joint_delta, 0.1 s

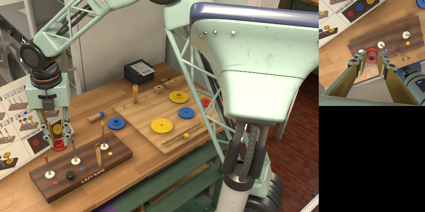R joints -27 23 110 0 47 56, 624 302 187, 0 0 -100, -49 -87 0, 32. Torso joints 22. Base. Camera -236 603 1012, 59 -52 -62, -64 -77 4

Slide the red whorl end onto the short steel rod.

R490506493499502510468
